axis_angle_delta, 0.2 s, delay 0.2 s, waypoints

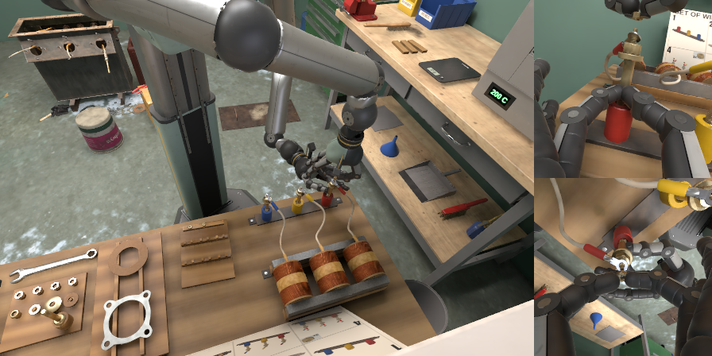R 481 138 138, -4 1 -100, -88 -47 3, 4, tips 0 -12 129, 23 78 145, 0 9 131, -23 86 142. L 462 145 64, 94 -28 19, -30 -95 10, 0, tips 0 7 144, 23 -77 145, 0 -5 148, -23 -77 145. Base. Camera 728 -372 762, -46 44 -77, 67 74 3

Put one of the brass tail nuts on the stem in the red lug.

right position: 0.0 0.0 -1.0; gripper: 0.0; thumb: 0.0 0.9 -0.5; index: 0.0 0.0 0.0; middle: 0.0 -1.4 -0.9; ring: 0.0 0.3 -0.2
left position: 0.6 -0.4 0.1; rotation: -0.48 -0.08 -0.87 0.2; gripper: 0.0; thumb: 0.0 -1.2 -0.5; index: 0.0 0.0 0.0; middle: 0.0 2.5 -1.4; ring: 0.0 -0.1 0.0
base: 0.0 0.0 0.0
